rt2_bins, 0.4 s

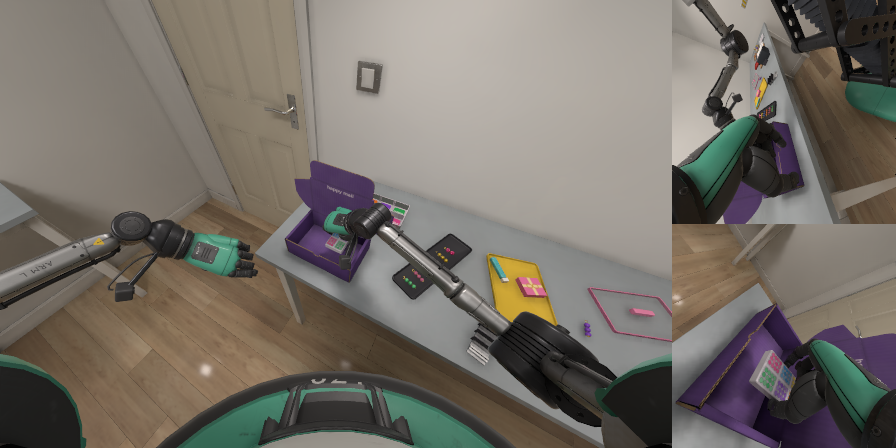R 501 -15 104, 32 -18 -93, 50 87 0, 33, tips 15 14 124, 16 79 125, 6 45 62, -10 43 56, -22 42 51. L 357 222 167, 40 -16 -90, 34 94 -2, 26, tips 15 -18 125, 15 -76 125, 6 -43 74, -10 -40 66, -21 -39 60. Base. Head 0 48. Camera 86 1 640, 66 0 -76, 0 -100 0

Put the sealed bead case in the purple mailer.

0 128 125 78 128 128 130 209 128 128 128 128 128 128 128 128 128 128 128 128 128 128 128 128 128 128 128 128 128 184 128 128 128 128 128 128 128 128 128 128 128 128 128 128 128 128 128 128 128 128
